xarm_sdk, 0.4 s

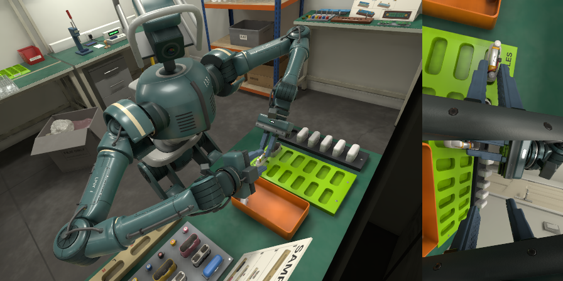R 394 -40 161, 0 95 -32, -39 30 87, 36. L 330 79 66, 1 -62 -79, -100 0 -2, 15. Base. Camera 667 -430 643, -59 50 -63, 73 67 -15
right.set_servo_cartesian([393.8, -40.2, 160.8, 110.4, 21.6, -172.2])
right.set_gripper_position(281)
left.set_servo_cartesian([329.7, 79.1, 65.6, -178.9, -38.1, -90.6])
left.set_gripper_position(113)
base.move(0.0, 0.0, 0.0)

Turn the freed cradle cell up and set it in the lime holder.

right.set_servo_cartesian([393.7, -41.5, 165.6, 108.9, 1.1, -179.5])
left.set_servo_cartesian([330.4, 80.5, 53.7, -179.3, -38.8, -90.4])
left.set_gripper_position(90)
base.move(-0.1, 0.1, 0.0)
